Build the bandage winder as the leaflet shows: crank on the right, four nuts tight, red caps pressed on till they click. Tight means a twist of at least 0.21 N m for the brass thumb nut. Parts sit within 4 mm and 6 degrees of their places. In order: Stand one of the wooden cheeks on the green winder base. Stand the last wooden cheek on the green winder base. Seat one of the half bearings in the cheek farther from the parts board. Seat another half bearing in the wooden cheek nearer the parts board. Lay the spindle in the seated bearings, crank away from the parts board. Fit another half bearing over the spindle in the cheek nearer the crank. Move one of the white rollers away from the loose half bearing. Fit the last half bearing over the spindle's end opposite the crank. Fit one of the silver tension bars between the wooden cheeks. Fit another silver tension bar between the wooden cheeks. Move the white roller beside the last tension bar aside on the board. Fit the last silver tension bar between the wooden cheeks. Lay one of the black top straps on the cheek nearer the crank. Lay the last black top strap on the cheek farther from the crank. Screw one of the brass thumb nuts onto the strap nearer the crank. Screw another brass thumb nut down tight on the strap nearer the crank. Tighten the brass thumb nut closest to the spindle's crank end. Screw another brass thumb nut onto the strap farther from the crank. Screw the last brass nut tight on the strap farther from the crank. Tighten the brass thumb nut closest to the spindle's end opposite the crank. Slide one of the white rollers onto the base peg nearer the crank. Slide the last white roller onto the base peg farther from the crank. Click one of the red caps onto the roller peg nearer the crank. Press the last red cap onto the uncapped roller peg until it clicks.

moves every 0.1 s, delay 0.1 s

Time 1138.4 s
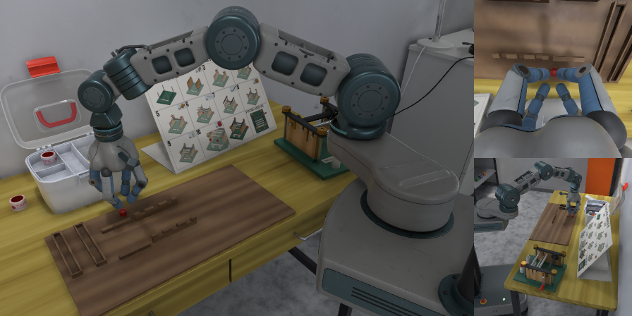C532 R431643436501600500401501511024t500478657i522500657m500522657r478500657e497549431

hold
hold
hold
R500506500
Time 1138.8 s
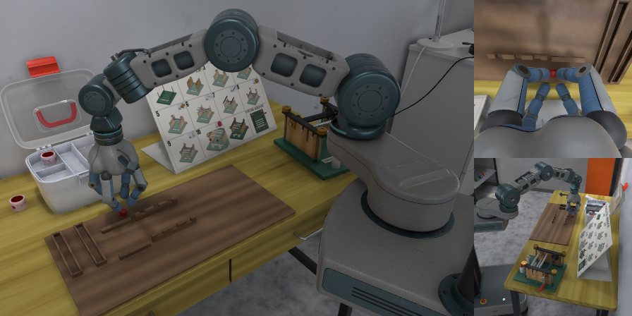C532 R431644436500600500401500511024t500478657i522500657m500522657r478500657e497550431

R500512500
R500514500
R500513500e499511501
R500511500e499511501
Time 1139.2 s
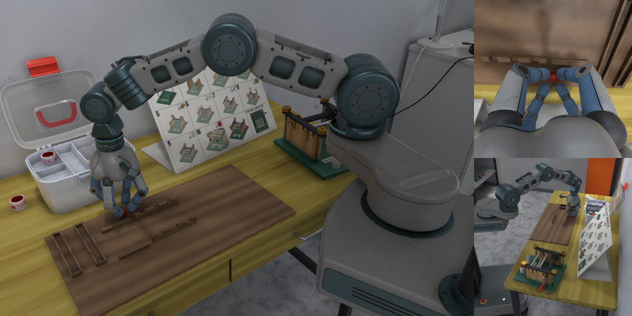C532 R430649436500600500401500511024t500478657i522500657m500522657r478500657e496552431

R500509500e497507500
R500506499
hold
hold
